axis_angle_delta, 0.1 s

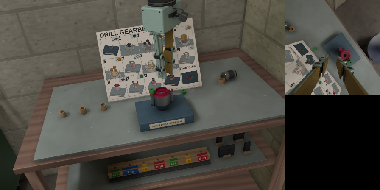R 636 -519 184, 0 1 -100, -71 71 1, 33. Camera -162 -364 637, 82 -6 -56, -15 -98 -11

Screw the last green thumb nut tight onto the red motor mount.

position: 1.6 -1.9 -0.4; rotation: -0.02 -0.03 1.00 20.0
